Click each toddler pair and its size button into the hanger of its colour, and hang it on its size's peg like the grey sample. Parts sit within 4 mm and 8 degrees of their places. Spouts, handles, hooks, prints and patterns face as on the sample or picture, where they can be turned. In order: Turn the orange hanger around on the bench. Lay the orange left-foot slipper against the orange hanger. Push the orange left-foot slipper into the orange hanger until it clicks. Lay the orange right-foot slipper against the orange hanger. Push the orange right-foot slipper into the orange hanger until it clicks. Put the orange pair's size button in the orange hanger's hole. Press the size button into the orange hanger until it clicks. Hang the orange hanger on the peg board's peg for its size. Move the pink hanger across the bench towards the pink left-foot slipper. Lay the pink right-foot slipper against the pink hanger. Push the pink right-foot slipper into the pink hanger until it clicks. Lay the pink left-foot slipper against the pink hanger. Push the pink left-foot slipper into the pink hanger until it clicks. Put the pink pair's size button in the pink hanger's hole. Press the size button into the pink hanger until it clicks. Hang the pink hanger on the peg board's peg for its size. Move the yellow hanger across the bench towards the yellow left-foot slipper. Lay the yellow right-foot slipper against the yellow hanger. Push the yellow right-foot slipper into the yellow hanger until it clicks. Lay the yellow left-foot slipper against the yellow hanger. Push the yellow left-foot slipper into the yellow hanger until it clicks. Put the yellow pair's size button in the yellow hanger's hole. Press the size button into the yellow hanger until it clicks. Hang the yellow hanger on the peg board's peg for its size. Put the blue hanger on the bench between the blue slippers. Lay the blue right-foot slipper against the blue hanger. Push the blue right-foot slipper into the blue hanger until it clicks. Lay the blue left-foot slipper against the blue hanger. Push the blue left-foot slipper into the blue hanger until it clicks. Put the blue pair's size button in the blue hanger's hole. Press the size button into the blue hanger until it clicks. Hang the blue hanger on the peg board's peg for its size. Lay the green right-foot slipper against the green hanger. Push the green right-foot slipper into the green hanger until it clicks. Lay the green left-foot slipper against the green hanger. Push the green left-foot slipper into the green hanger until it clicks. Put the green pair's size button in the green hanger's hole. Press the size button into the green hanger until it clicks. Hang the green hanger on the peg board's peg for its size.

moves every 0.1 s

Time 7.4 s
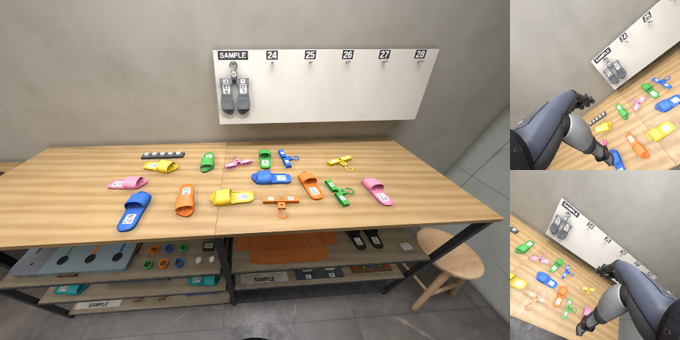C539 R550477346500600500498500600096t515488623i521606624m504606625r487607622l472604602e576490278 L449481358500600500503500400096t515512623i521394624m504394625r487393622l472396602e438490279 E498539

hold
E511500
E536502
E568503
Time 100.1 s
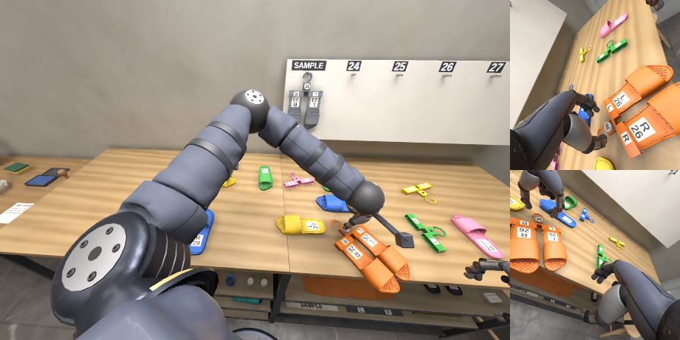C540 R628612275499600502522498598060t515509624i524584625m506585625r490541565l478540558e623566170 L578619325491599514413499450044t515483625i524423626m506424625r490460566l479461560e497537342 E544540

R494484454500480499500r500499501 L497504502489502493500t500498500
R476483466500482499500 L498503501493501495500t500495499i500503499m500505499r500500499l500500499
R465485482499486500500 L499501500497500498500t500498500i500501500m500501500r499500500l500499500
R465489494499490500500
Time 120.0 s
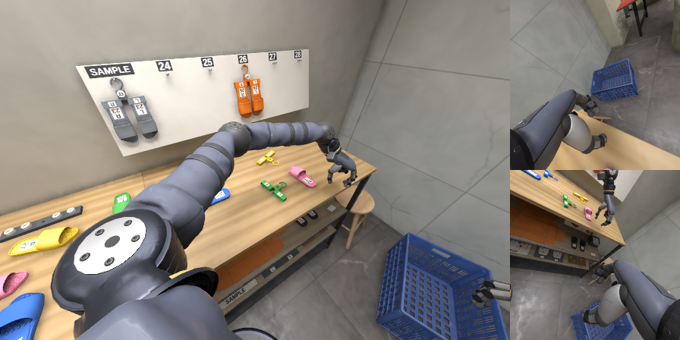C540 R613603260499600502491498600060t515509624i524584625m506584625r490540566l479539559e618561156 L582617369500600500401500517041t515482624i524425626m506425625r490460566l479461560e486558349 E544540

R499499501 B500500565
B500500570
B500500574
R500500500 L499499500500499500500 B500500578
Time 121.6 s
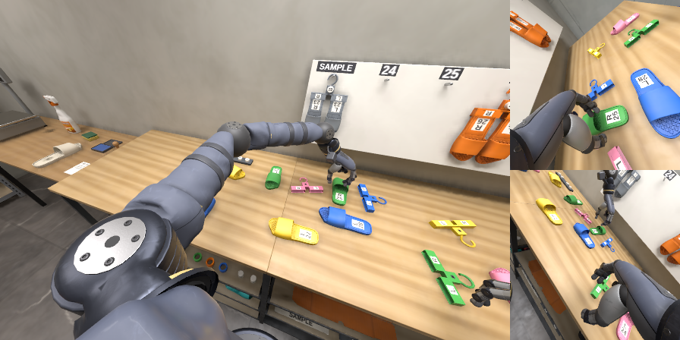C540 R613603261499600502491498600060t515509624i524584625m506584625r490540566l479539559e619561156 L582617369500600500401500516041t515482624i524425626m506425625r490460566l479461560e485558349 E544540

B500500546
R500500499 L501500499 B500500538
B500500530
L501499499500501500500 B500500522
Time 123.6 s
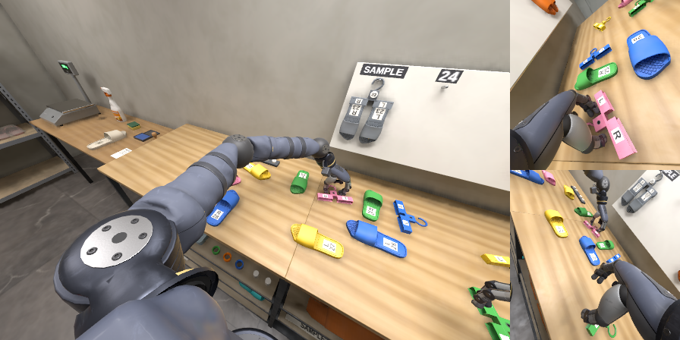C540 R613603260499600502491498600060t515509624i524584625m506584625r490540566l479539559e618561156 L582631369500600500401500517041t515482624i524425626m506425625r490460566l479461560e488567347 E544540

hold
L500500500 E491500
E468500
E438500
E416500
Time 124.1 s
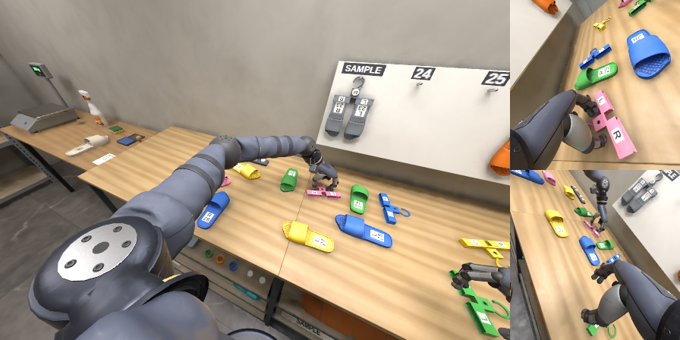C540 R609603272499600502480498598060t515509624i524584625m506584625r490540566l479539559e625561170 L566631378500600500400500506041t515482624i524425626m506425625r490460566l479461560e474567345 E538540

E414500
E434500
hold
hold
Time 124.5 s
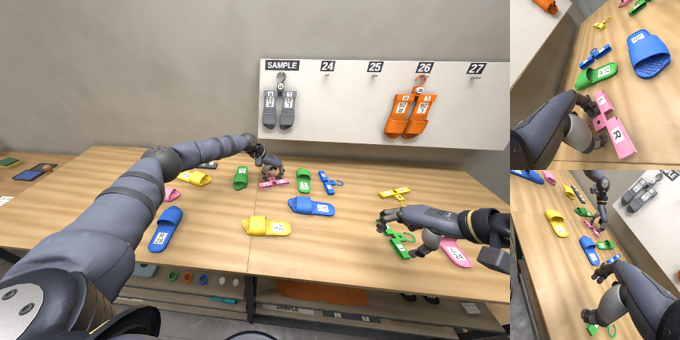C540 R591603302498600501452498588060t515509624i524584625m506584625r490540566l479539559e636561208 L519631390500600500403500477041t515482624i524425626m506425625r490460566l479461560e441567333 E521540

hold
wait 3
Lt500499500i500502499
Lt500495500i500507499m500504500
L500501500i500506500
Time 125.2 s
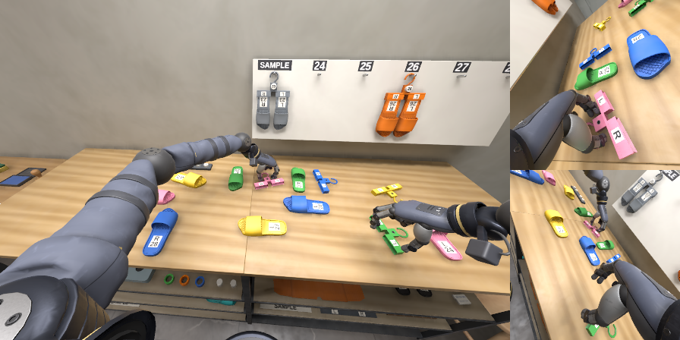C540 R588603305498600501449498586060t515509624i524584625m506584625r490540566l479539559e637561213 L514631391500600500404500474038t515480625i524428625m506426625r490460566l479461560e437567331 E519540

Lt500495500m500505500
Lt500495500i500504500m500504500
Li500506500m500504500
Lt500495500m500504500
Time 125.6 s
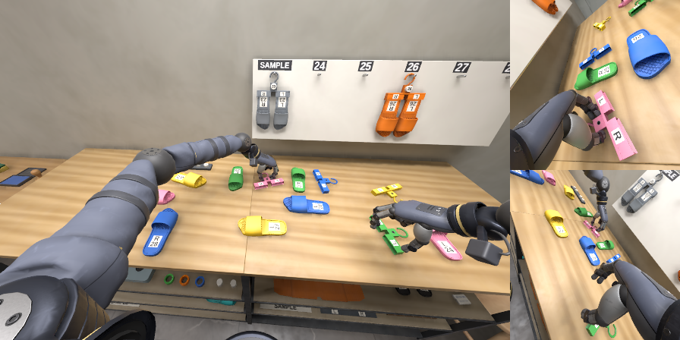C540 R588603305498600501449498586060t515509624i524584625m506584625r490540566l479539559e637561213 L514632391500600500404500474028t515475625i524433625m506431625r490460566l479461560e437567331 E519540

Lt500499500i500501500m500504500
L500499500m500504500
L500492500t500497499i500503499m500499500
L500482500t500492498i499505499m500501499l500499499e498488502
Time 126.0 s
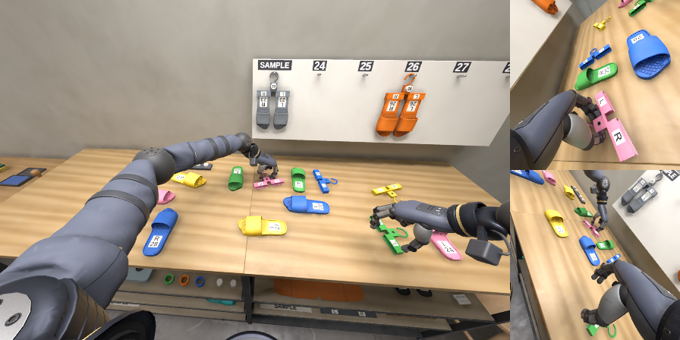C540 R588603305498600501449498586060t515509624i524584625m506584625r490540566l479539559e637561213 L514631391500600500404500474026t515476625i524434626m506435625r490460566l479461560e437566331 E519540

L500471499t501487497i499506498m500503498r500500497l500500498e496482502
L502465496t501486497i499507498m500506498l501500497e493480500
L511468481r500500497l501500497e491479500
L521475465500499500500r500500497e489479499
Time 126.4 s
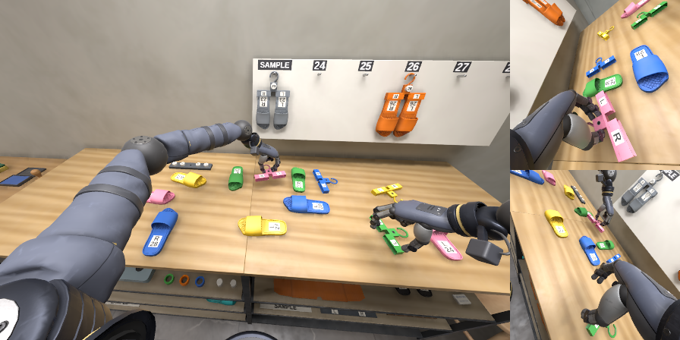C540 R588603305498600501449498586060t515509624i524584625m506584625r490540566l479539559e637561213 L516617387500600500404500474023t515473624i524435625m507434625r491460563l479461557e434558331 E519540

L527483455t502488497l500500498e494478499
L529488451499499500500i499507498r499500497l500500498
L529491450499498500500
L530492450500498500500r500499497l500499498
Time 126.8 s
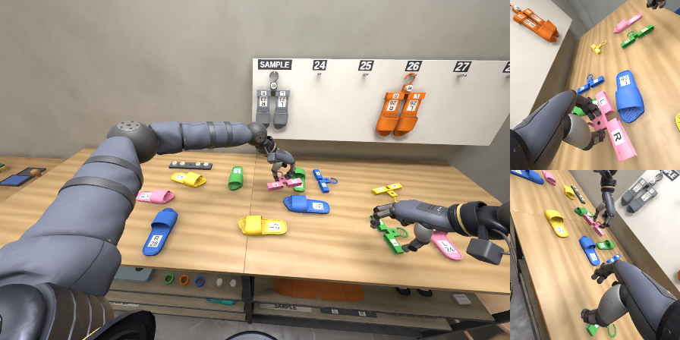C540 R588603305498600501449498586060t515509624i524584625m506584625r490540566l479539559e637561213 L527611370500600500404500472023t515473624i524435625m507434625r490460560l479461555e433548331 E519540

L530497449500498500500
L530501449499498500500e520483501
L530505450499498500500r499499498l500499498
L530507450499498500500
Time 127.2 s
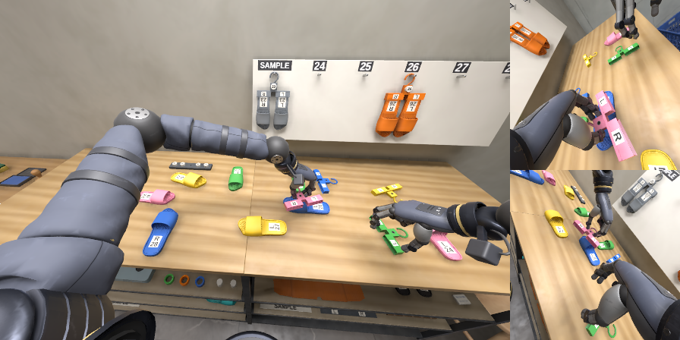C540 R588603305498600501449498586060t515509624i524584625m506584625r490540566l479539559e637561213 L541612345500600500405500469023t515473624i524435625m507434625r490459557l479460552e441542331 E519540

L530511450499498500500
L529512453500498499500r500498499l500499499
L522521462
L515530474500499500500e522519501
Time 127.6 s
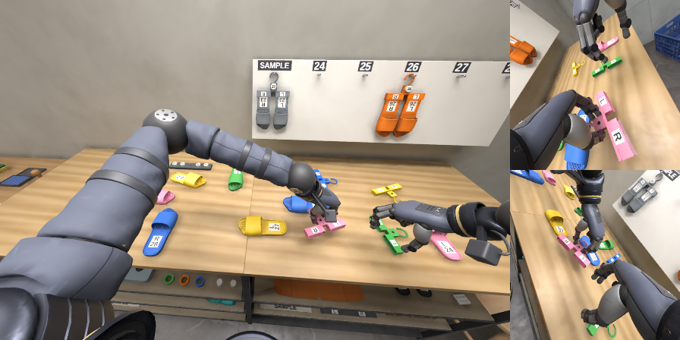C540 R588603305498600501449498586060t515509624i524584625m506584625r490540566l479539559e637561213 L552616327500600500406500467023t515473624i524435625m507434625r490458556l478458551e454544331 E519540

L507531487e516518500
L502527497
L500520500
L500514500
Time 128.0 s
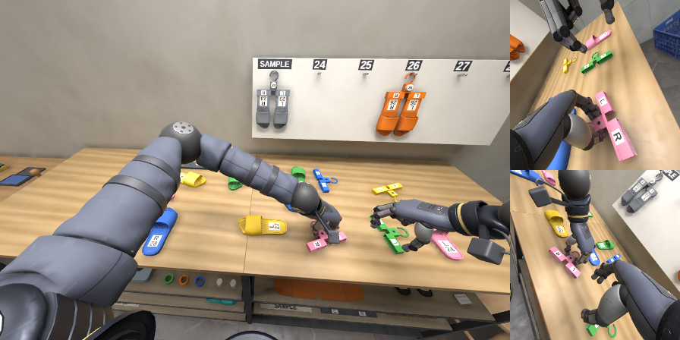C540 R588602305498600501449498586060t515509624i524584625m506584625r490540566l479539559e637560213 L555628322500600500406500466023t515473624i524435625m507434625r490457556l478458551e459551331 E519540

L499507500
hold
hold
Lt501491498i499505499m499504499
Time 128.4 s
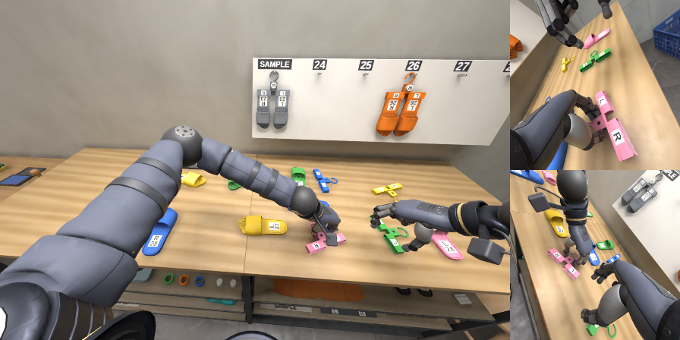C540 R588602305498600501449498586060t515509624i524584625m506584625r490540566l479539559e637560213 L555631322500600500406500466023t515473624i524435625m507434625r490457556l478458551e459552332 E519540

L500499500t500497500i500502500m500501500
Lt500501500i500499500m500499500
L500498500t500502500i500498500m500498500
L500491500t500503500i500496500m500497500
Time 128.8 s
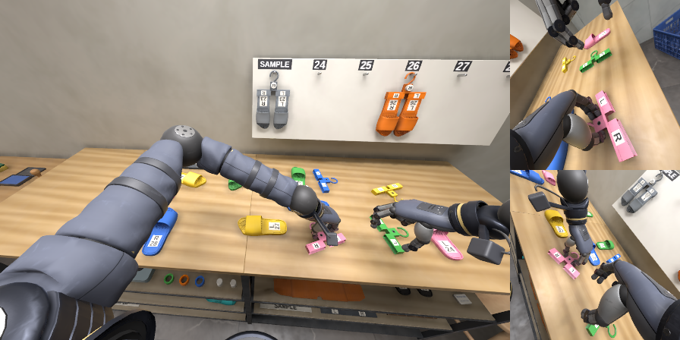C540 R588602305498600501449498586060t515509624i524584625m506584625r490540566l479539559e637560213 L555630322500600500406500466028t515476625i524433626m506433625r490457556l478458551e459552331 E519540

L499481500t500504500i500496500m500496500
L497469501500499500500t500510500i500488500m500488500r500502504l501502504
L491462502500497500500t500515500i500483500m500484500l500501503e490472498
L471470507500494501500m500487500r500502507l501502506e471475499
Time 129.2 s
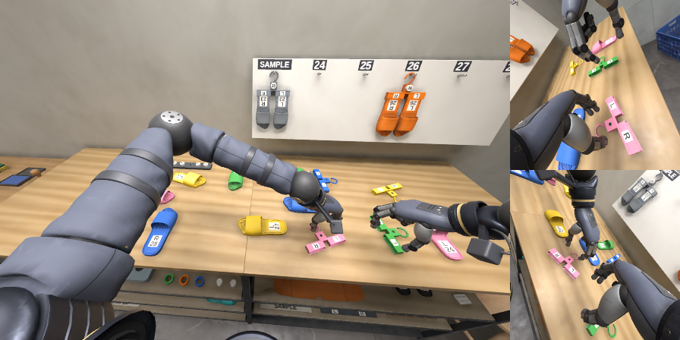C540 R588603305498600501449498586060t515509624i524584625m506584625r490540566l479539559e637561213 L552617323500600500407500463054t515488625i524418626m506419625r490459559l478460554e455544331 E519540

L451482513500492501500m500493500r500500504l500501503e451486499
L440491516500491501500r500500502l500500503e442492496
L437493517500490501500r500500502l500500502e441493491
L438494516500489501500e441495486
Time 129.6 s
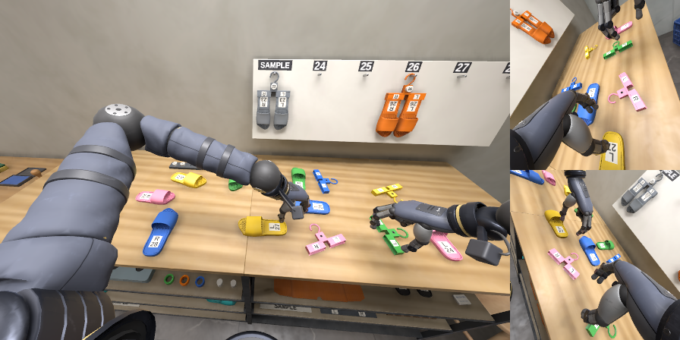C540 R588603305498600501449498586060t515509624i524584625m506584625r490540566l479539559e637561213 L526613330499600500413499450063t515492625i524415626m506415625r490459563l478460558e433540329 E519540

L439494515500488502500r500500502e441497482
L438494516500487502500r500500502l501500501e443499477
L438493517500487502500e443500472
L437494516500486502500e447505468
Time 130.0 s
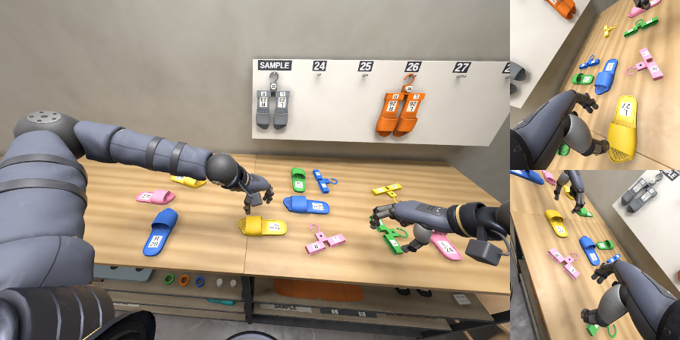C540 R588603305498600501449498586060t515509624i524584625m506584625r490540566l479539559e637561213 L499610337497600500425498434063t515492625i524414626m506414625r490459566l479461559e407540319 E519540

L438494516501486502500l500500501e449508464
L439495516501486502500e455511462
L439497516500486502500e459516460
L438501517500485502500e463518459
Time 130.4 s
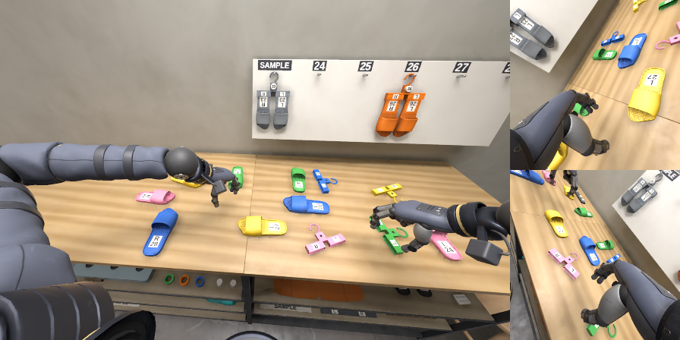C540 R588603305498600501449498586060t515509624i524584625m506584625r490540566l479539559e637561213 L472608344495600500441497419063t515492625i524414626m506414625r490459566l479461560e385545302 E519540

L438505517501485502500
L439507516501486502500
L439509516501486502500
L439509516501486502500
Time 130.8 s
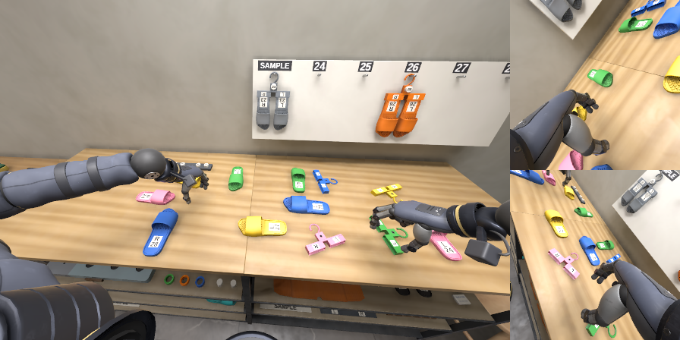C540 R588603305498600501449498586060t515509624i524584625m506584625r490540566l479539559e637561213 L445612351493600500460498409063t515492625i524414626m506414625r490459566l479461560e373554284 E519540

L439509516501487502500
L439509516502488502500e491516470
L439509516502488501500e493516473
L440508516501489501500e495514478
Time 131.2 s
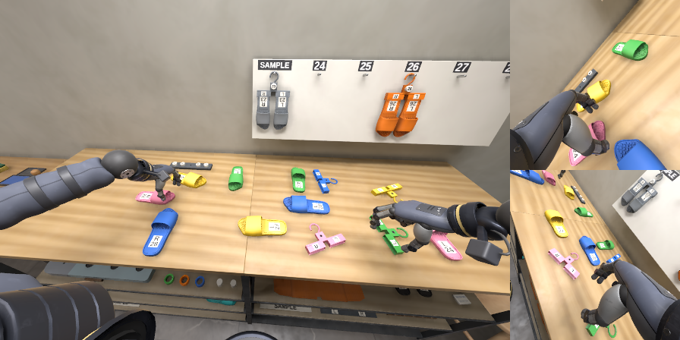C540 R588603305498600501449498586060t515509624i524584625m506584625r490540566l479539559e637561213 L421615357492600501475499403063t515492625i524414626m506414625r490459566l479461560e369561271 E519540

L441508516501490501500
L447508514501491501500
L456507512501493501500
L468505508501495501500
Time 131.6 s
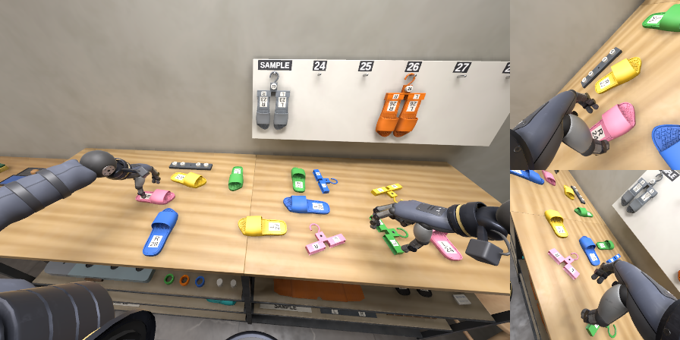C540 R588603305498600501449498586060t515509624i524584625m506584625r490540566l479539559e637561213 L397619364491600501489500401063t515492625i524414626m506414625r490459566l479461560e368563266 E519540

L478503506
L489500503500499501500
hold
hold
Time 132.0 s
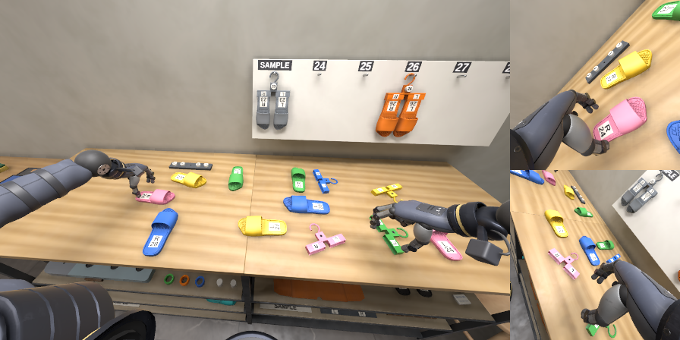C540 R588603305498600501449498586060t515509624i524584625m506584625r490540566l479539559e637561213 L392619365490599500491499400063t515492625i524414626m506414625r490459566l479461560e368563265 E519540

L501500500
L500502500
L499509500
L499518500
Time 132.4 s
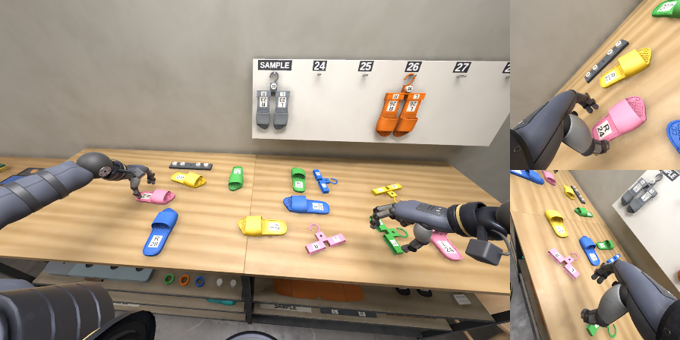C540 R588603305498600501449498586060t515509624i524584625m506584625r490540566l479539559e637561213 L392622365490599500491500400063t515492625i524414626m506414625r490459566l479461560e368563266 E519540

L499523500500501500500
L498523499
L498519499
L500512500
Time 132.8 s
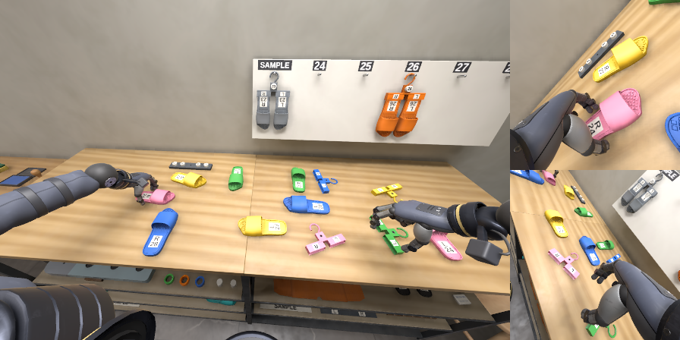C540 R588603305498600501449498586060t515509624i524584625m506584625r490540566l479539559e637561213 L392630365490599500490499401063t515492625i524414626m506414625r490459566l479461560e368562267 E519540

L500506500
hold
L500502500500500500500i500499500
hold
Lt500497500i500503500m500504500
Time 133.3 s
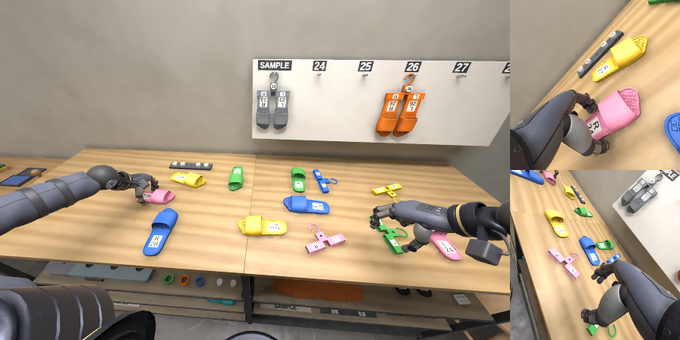C540 R588603305498600501449498586060t515509624i524584625m506584625r490540566l479539559e637561213 L392632365490599501490500401063t515492625i523415625m506414625r490459566l479461560e368562268 E519540

L499501499i500505500m500505500
Lt500497500m500505500
Lt500497500i500505500m500505500
Lt500497500i500505500m500505500
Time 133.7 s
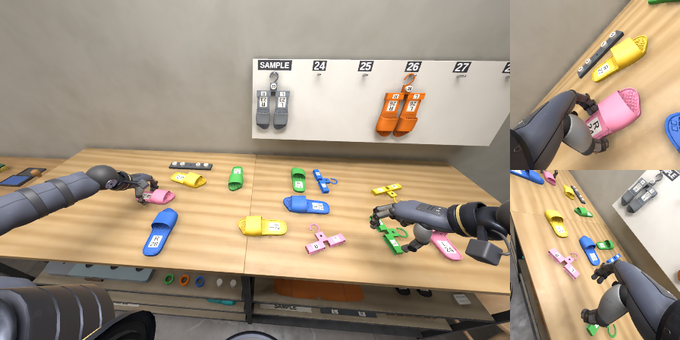C540 R588603305498600501449498586060t515509624i524584625m506584625r490540566l479539559e637561213 L392631365490599502490500401054t515489625i524418625m506421625r490459566l479461560e368562267 E519540

Lt500497500i500505500m500505500
Lt500501500i500505500m500500499
Li500505500m500499500
Li500505500
Li500505500
Lt500498500i500501500m500501500
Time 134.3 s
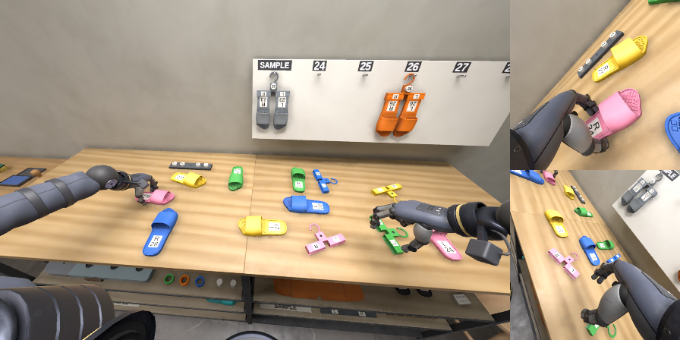C540 R588603305498600501449498586060t515509624i524584625m506584625r490540566l479539559e637561213 L392631365490599502490501401054t515490625i524422626m506421626r490459566l479461560e368562267 E519540

Lt500492499i500503499m500504499r500500499l500500499
Lt501487499i500505499m500506499r500500497l501500497
Lt501487499i499507499m500506499
L500500500t501487498i499509499m500508498r500500497l501499497
L500493500i499510499r500500497l501500498
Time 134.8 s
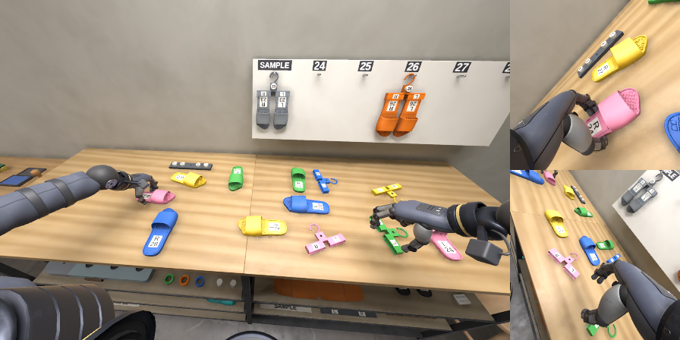C540 R588603305498600501449498586060t515509624i524584625m506584625r490540566l479539559e637561213 L392631365490599501490500401047t515486624i523423625m507424625r490459562l479460556e368562267 E519540

L501483500l500500498
L504471500t500488499r500500497l500500498
L509464499500501500500
L526468498500504500500r500499497l500499498
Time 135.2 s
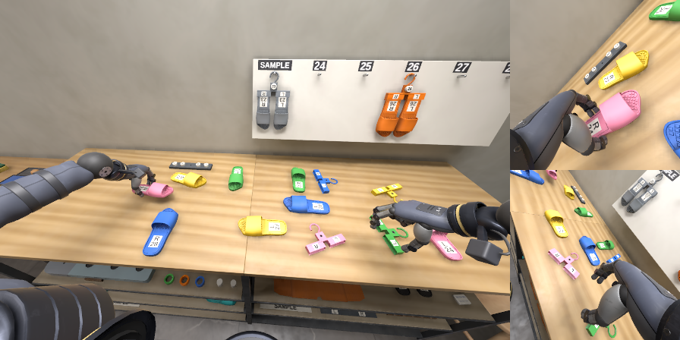C540 R588603305498600501449498586060t515509624i524584625m506584625r490540566l479539559e637561213 L395619365490599501489500401044t515485624i523425625m507426624r490459559l479460554e368562266 E519540

L545478498500507500500
L556486498499508500500
L559490498499509499500t501487498i500508499m499507499r499499498l500499498
L560492497500509499500
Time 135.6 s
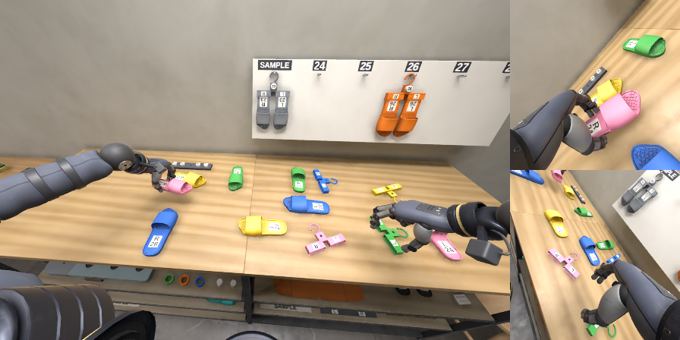C540 R588603305498600501449498586060t515509624i524584625m506584625r490540566l479539559e637561213 L419613364490600502476500403042t515484624i524426625m506427624r490458557l478459552e369559273 E519540

L560493496500510499500
L560493494499511499500
L560493493500511500500
L559494489500511500500e517486531
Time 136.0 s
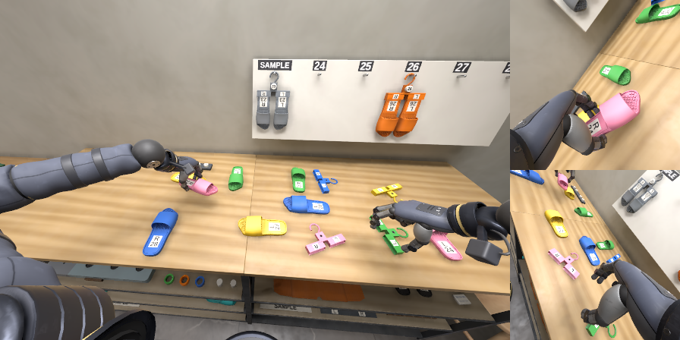C540 R588603305498600501449498586060t515509624i524584625m506584625r490540566l479539559e637561213 L442610361491600503463500407041t515483624i524427625m506428625r490458556l478458551e374554287 E519540

L558496485500512499500e519483531
L558495482500512499500
L557497480500512499500
L556498479500513499500
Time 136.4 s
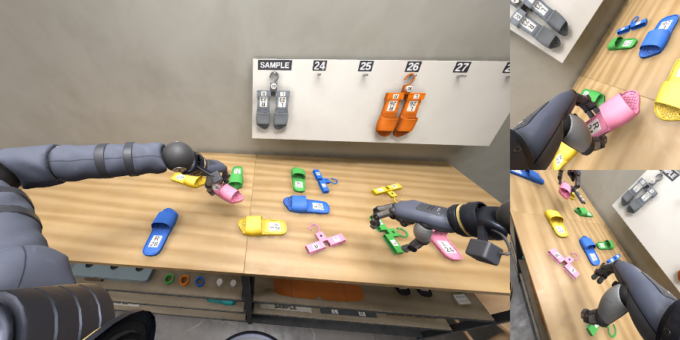C540 R588603305498600501449498586060t515509624i524584625m506584625r490540566l479539559e637561213 L470608353492600505445500417040t515483624i524427625m506428625r490458556l478458551e384547301 E519540

L556498478500513499500
L556499476500513500500e534486532
L554501474500513500500
L553503472500512500500
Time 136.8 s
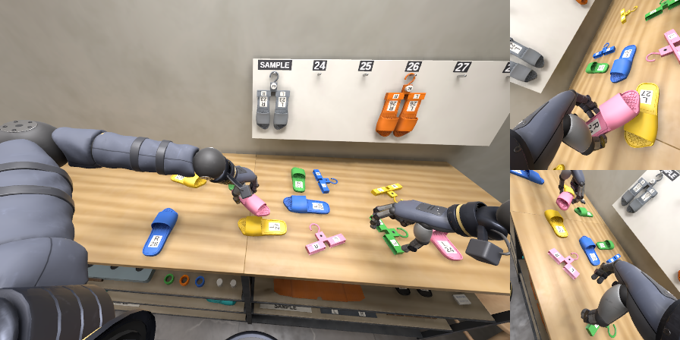C540 R588603305498600501449498586060t515509624i524584625m506584625r490540566l479539559e637561213 L494608342493600507429500429040t515483624i524427625m506428625r490458556l478458551e399542315 E519540

L552504470500512499500
L552505469500512499500e547495525
L551506468500512500500e550496523
L549506466500511500500e552499519
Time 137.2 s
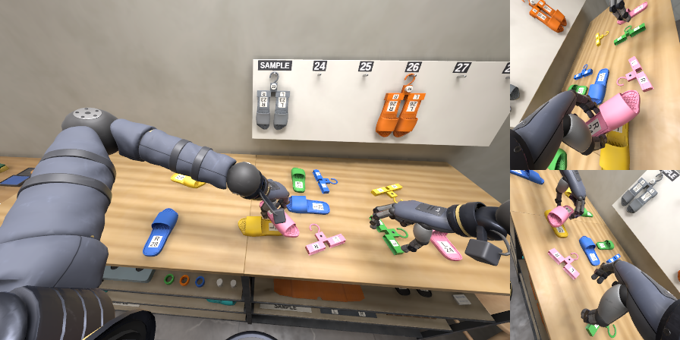C540 R588603305498600501449498586060t515509624i524584625m506584625r490540566l479539559e637561213 L515611330494600508419500441040t515483624i524427625m506428625r490458556l478458551e420541326 E519540

R499501500500499500500 L548507464500511500500e554502515
R494503503499495500500 L545508461500511499500e553504511
R488505507498490499500 L543509459500510499500
R482508510497483498500 L541510459500509500500
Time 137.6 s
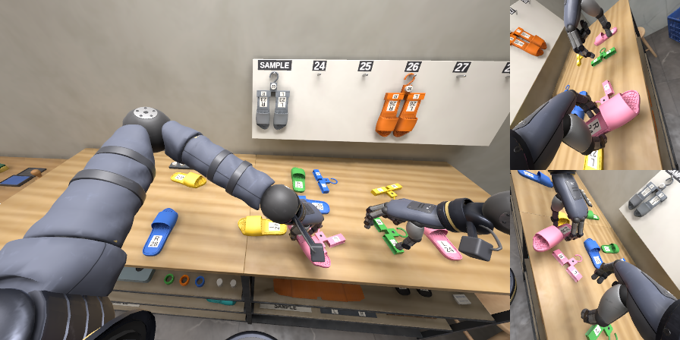C540 R584605307499600499440500580060t515509624i524584625m506584625r490540566l479539559e637562217 L537615311496600509410500456040t515483624i524427625m506428625r490458556l478458551e444542331 E519540

R479511512496477498500 L540510460500508500500
R477512514495472499500 L535509465501507500500e548508497
R476512515495469499500 L529507471501506500500e541505494
R475512515494467499500 L521505478500504499500e528505495
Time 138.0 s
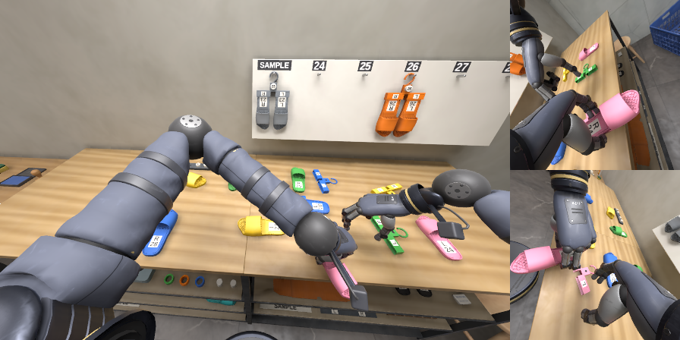C540 R574610313503600492412506547060t515509624i524584625m506584625r490540566l479539559e633566236 L551618296496599510406500466040t515483624i524427625m506428625r490458556l478458551e465546330 E519540

R475511514493466499500 L513503485
R475511514493466500500 L506501493
R475512514492466501500 L502500498500501500500
R476512514492467502500
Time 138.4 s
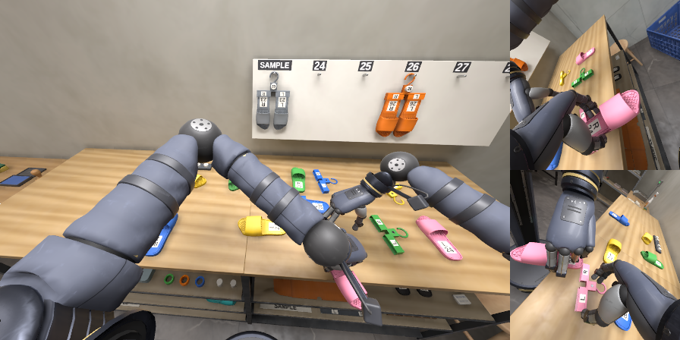C540 R564615319508598483400508497060t515509624i524584625m506584625r490540566l479539559e622570259 L554619293497599510406500467040t515483624i524427625m506428625r490458556l478458551e471547329 E519540

R476512515492469503500e459503548 L499500501
R477511514493473503500
R479510512494477502500
R483509509496483501500
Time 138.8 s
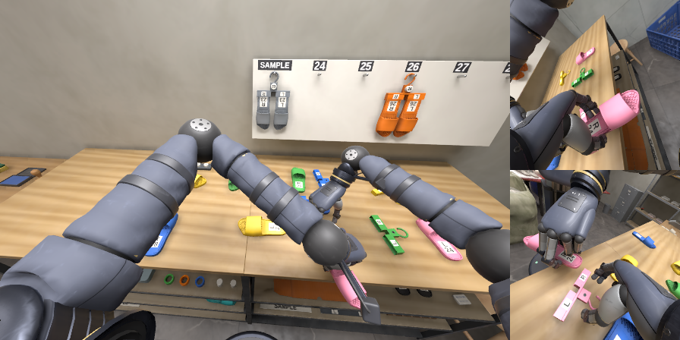C540 R555620324512596477409501459060t515509624i524584625m506584625r490540566l479539559e604572277 L554619294497599510406500467040t515483624i524427625m506428625r490458556l478458551e471547329 E519540

R488506507497489501500
R494503504
R498501501500499500500
hold
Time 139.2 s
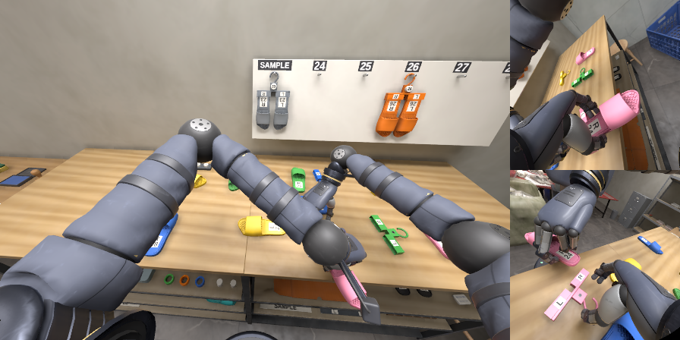C540 R552621325513596476412500452060t515509624i524584625m506584625r490540566l479539559e597573281 L554619294497599510406500467040t515483624i524427625m506428625r490458556l478458551e471547329 E519540

hold
R501507498500501500500 L499510500499501499500i499507499m501504500r500499500
R501515496500502500500 L499520501498502499500
R502519495500502500500 L500525501497502498500
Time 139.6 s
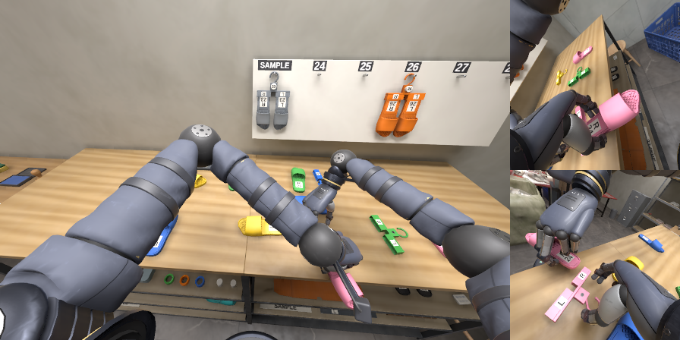C540 R553625324513596476411500454060t515509624i524584625m506584625r490540566l479539559e598575280 L554624294498600508405500469040t515483624i524428625m507428625r490457556l478458551e470551329 E519540

R502519494500502500500 L501524502498502498500
R502515496 L500517504
R501510497 L500508505e498501501
Re501499500 L499503506
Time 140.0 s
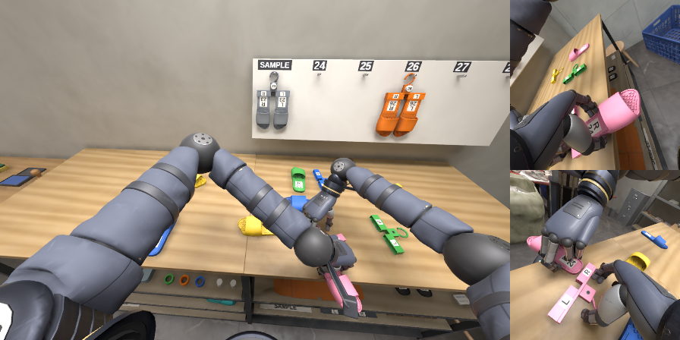C540 R553631323512596475411500455060t515509624i524584625m506584625r490540566l479539559e599578278 L554631296499600507405501470041t515484624i524427625m507427626r490457556l478458551e468556330 E519540

R500501499 L499500507
L498500508
L497500507
Rm500501500 L497500506
